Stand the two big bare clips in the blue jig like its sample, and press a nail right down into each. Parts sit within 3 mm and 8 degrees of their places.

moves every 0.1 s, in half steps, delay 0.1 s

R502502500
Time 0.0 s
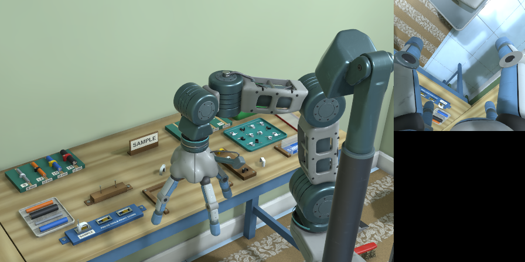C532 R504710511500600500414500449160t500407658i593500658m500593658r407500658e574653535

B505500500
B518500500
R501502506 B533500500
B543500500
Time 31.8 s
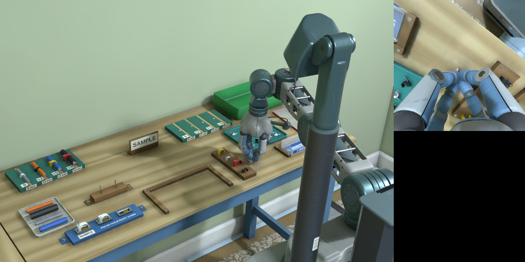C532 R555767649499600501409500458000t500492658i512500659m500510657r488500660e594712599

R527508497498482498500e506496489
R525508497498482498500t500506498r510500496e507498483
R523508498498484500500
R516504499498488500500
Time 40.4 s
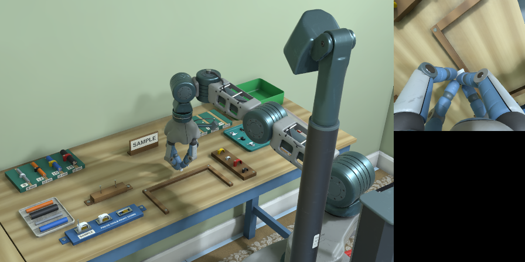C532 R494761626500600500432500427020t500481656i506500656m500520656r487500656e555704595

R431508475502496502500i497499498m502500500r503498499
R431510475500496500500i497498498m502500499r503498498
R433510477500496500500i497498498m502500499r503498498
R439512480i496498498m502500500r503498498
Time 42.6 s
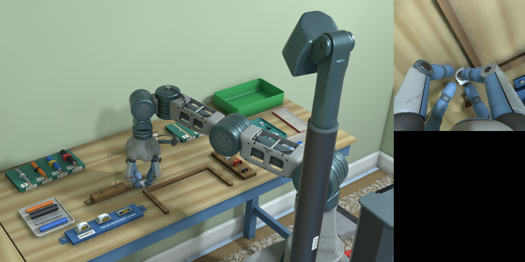C532 R467769616500600500436500423037t500473657i521500656m500529656r477500656e533713592

Ri502500501
hold
hold
R500478502
R500452502
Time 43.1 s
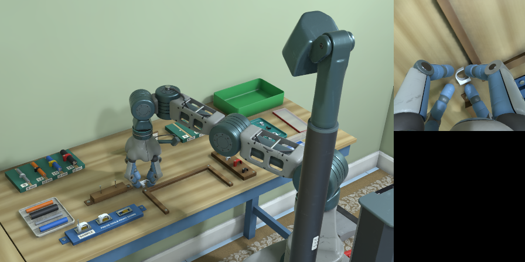C532 R467769616500600500436500423035t500473657i527500657m500527657r474500657e533713592

R502438502
R502442502
R502454502
R502468502
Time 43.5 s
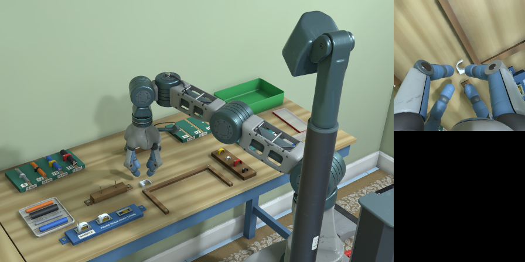C532 R467757616500600500436500423035t500473657i527500657m500527657r474500657e533701592

R502484502
hold
hold
hold
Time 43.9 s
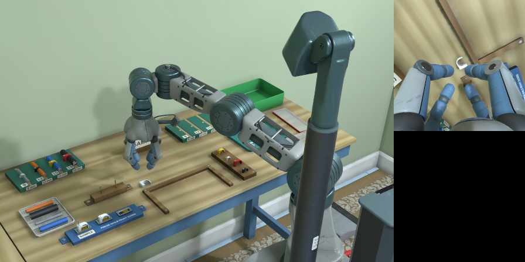C532 R467752616500600500436500423035t500473657i527500658m500527657r473500657e532696591

Rt500496502i505500502m500503502r494500502
Rt500481506i520500505m500519506r479500505
Rt500457505i566500500m500542506r435500500
Rt500445499i576500490m500555500r424500490
Rt500457495i565500482m500547495r435500482
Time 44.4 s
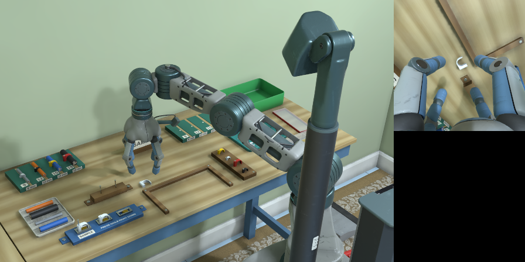C532 R467752616500600500436500423093t500442664i566500664m500554664r434500663e532696591

Rt500475494m500530494r464500483
Ri516500490m500514496r484500490
Ri513500490r488500491
Ri510500491r491500492
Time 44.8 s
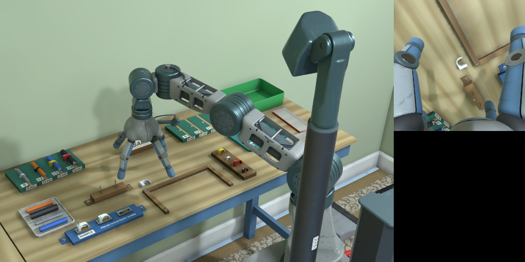C532 R467752616500600500436500423160t500408658i615500646m500592658r385500645e532696591

R502504502500494500500t500512500m500489500r493500494
R504504501500484502500
R504502499498472502500t500511499m500490499
R507502497498462502500t500510499m500491499
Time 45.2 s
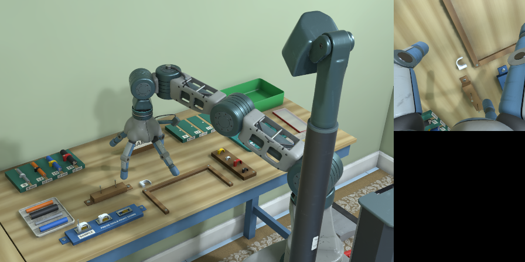C532 R468752615499600500442500418146t500419658i624500639m500583658r376500638e533696591

R505504495498456502500t500511500m500490499
R507504495496454499500t500512500m500489500
R507502495496454499500t500513500m500488500
R505504493496454501500t500512500m500488500
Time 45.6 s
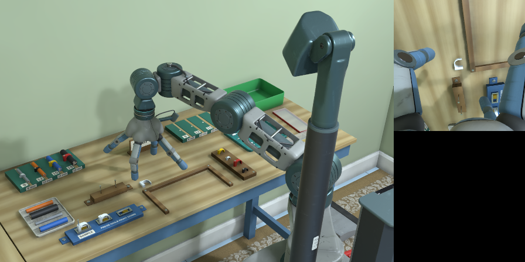C532 R469752614499600498472498404120t500432657i624500638m500572658r376500638e533695592

R507504495496454501500t500512500m500488500
R507502497496452499500t500506500m500488500
R505502495496452499500t500505500m500489500
R507504493496454499500t500504500m500495500
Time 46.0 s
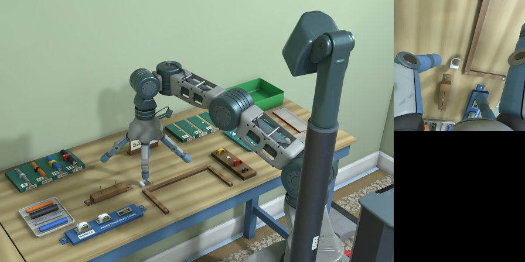C532 R470752612501600495508495400094t500445657i624500638m500557658r376500638e532693594

R507504495498454500500t500501500m500499500
R505504495498454500500t500507499i499500501m500490499r502500502
R505508495494458497500t500501500i500500499m500499500r499500500
R507516497492462497500t500507499i499500501m500490498r502500502
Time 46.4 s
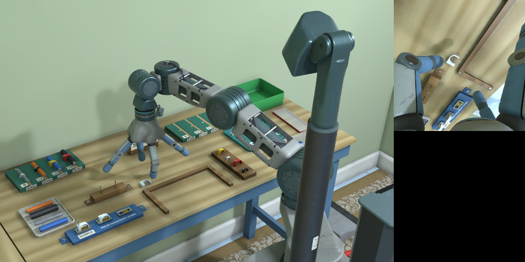C532 R471752610503600494542493409081t500450657i623500639m500550657r377500639e530693594

R502528498489470494500t500498500i501500499m500502500r499500499
R502540500486482489500
R500544502484494489500
R500540502487498492500
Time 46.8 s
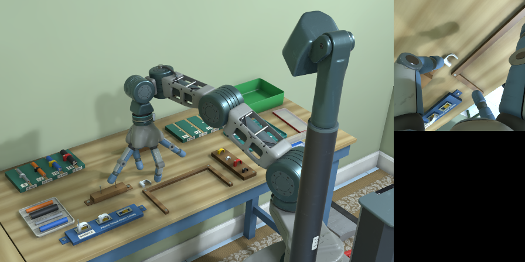C532 R471758610511598485557482420082t500449657i624500638m500550657r376500638e525692595

R501526504493500495500
hold
R502504502
hold
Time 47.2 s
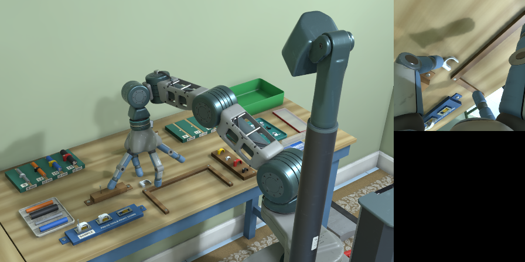C532 R471762610514597480557476421083t500449657i624500638m500551657r376500638e521693596

hold
R502512502
R504520503
R504520503
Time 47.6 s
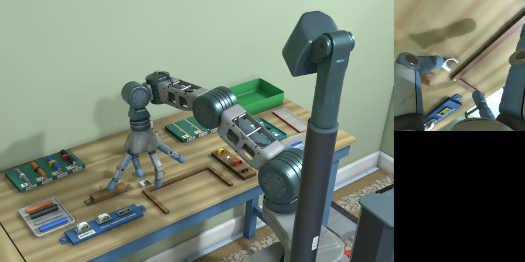C532 R472764610514597481557476421083t500449657i624500638m500551657r376500638e521694596

R502516500
R505510495
R510506492
R512504488
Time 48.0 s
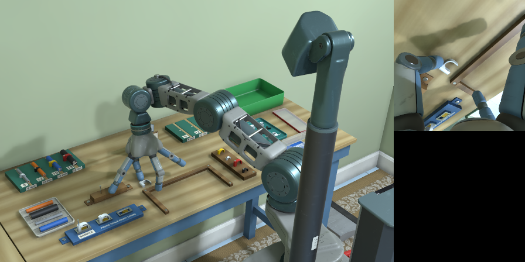C532 R472766609514597481557476421083t500449657i624500638m500551657r376500638e522697597

R513504486
R512504488
R510502490
R507504493
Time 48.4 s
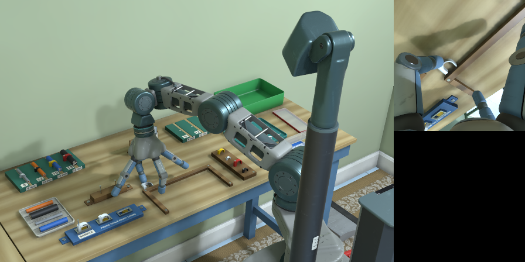C532 R475766606514597481557477421083t500449657i624500638m500551657r376500638e525697596

R505504495
R504500499
R502498500
R502496500
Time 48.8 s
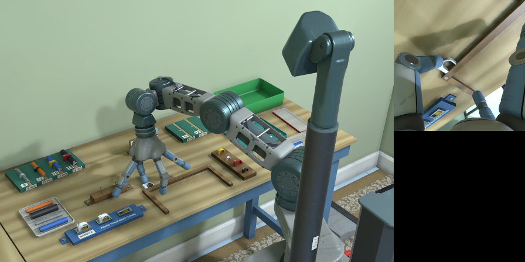C532 R475765605514597481557477421084t500448657i624500638m500551657r376500638e526697596

R502496500
R504494499
R504494499
R505494497
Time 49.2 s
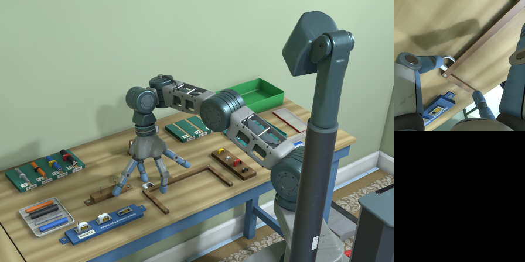C532 R476764604514597481557476421084t500448657i624500638m500551657r376500638e526695596

R505494497
R505494495
R507496495
R507500495e497486483
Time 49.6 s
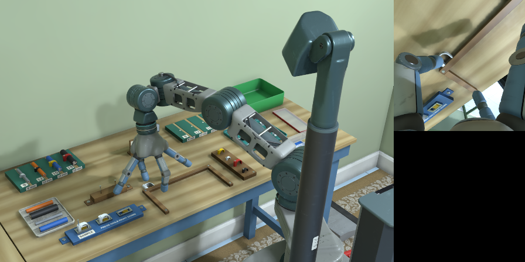C532 R477762603514597481557477421084t500448657i624500638m500551657r376500638e527693595

R507500497
R507500495
R505502495
R505502497
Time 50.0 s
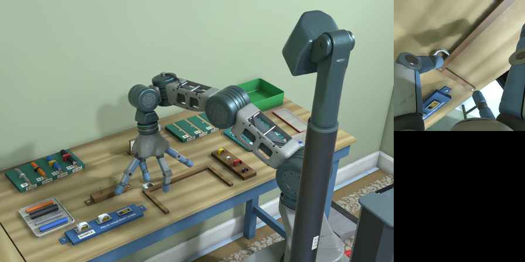C532 R478761601514597481557476421084t500448657i624500638m500551657r376500638e529692594

R504500499
R500494502
R501490506
R515494517
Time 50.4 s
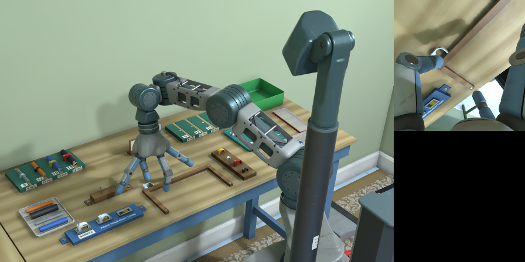C532 R478760601513597481557477421084t500448657i624500638m500551657r376500638e530691593

R530500526
R534506527
R527512521
R514510511
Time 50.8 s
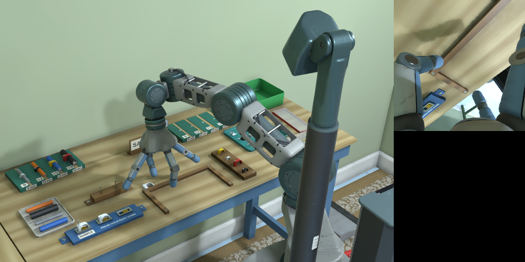C532 R483759605513597481557477421084t500448657i624500638m500551657r376500638e533690595

R505506505
hold
hold
R485506503
R471508503
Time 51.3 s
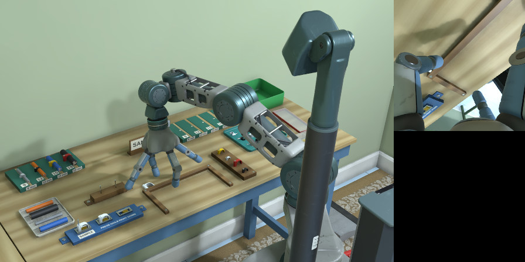C532 R484760606514597481557476421084t500448657i624500638m500551657r376500638e535691596

R461510501
R463510501
R469516502500500500500
R475524503
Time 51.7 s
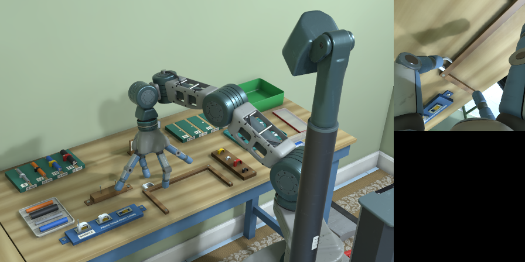C532 R476761606514597480557476421084t500448657i624500638m500551657r376500638e528691596

R485528503
R496528501
R504518499
R507508495
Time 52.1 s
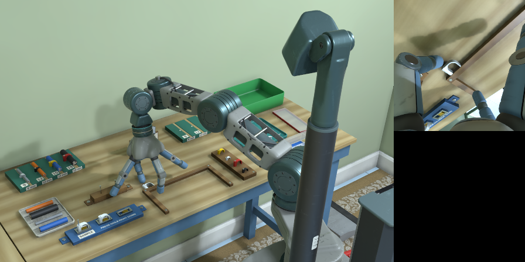C532 R473766606514597480557476421083t500448657i624500638m500551657r376500638e524696596

R507504493t500500501
R507504493
R507504495
R507506497
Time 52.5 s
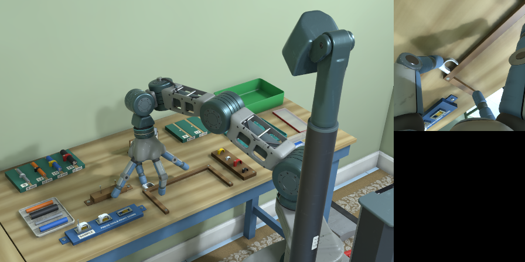C532 R475766605514597481557477421084t500448658i624500638m500551657r376500638e526697595

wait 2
Rt500502500
hold
R502506500
R502504500t500503499
R502500500
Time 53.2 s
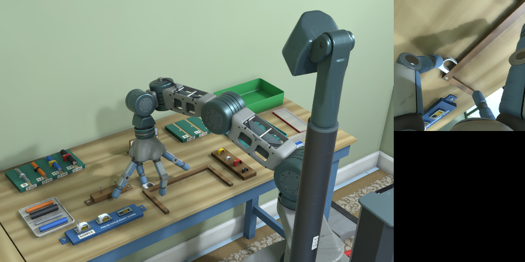C532 R475766604513597481557477421085t500447658i624500638m500551657r376500638e527697595

R502496500
R504496501t500503500
R504496499
R502496498
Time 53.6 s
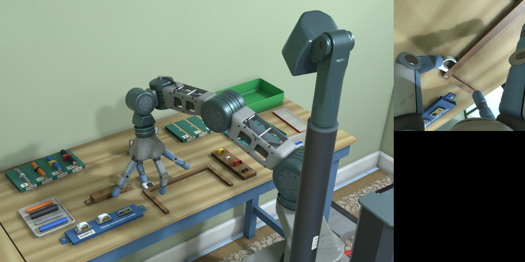C532 R475765604514597481557476421085t500447657i624500638m500551657r376500638e527696595

R502496498t500504500
R505498497
hold
hold
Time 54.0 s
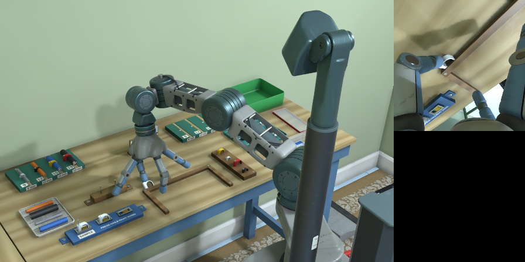C532 R476763603514597481557477421084t500448657i624500638m500551657r376500638e527694595

hold
hold
R504502499
R505500495
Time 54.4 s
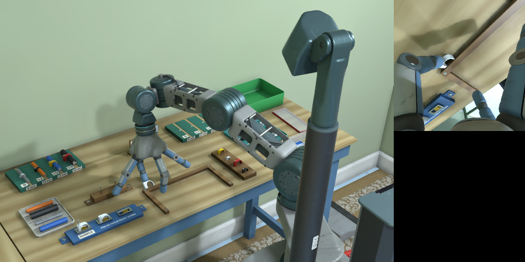C532 R476763603514597481557477421083t500449657i624500638m500551657r376500638e527694595

R507500495
R507502495
R507504495
R507504495
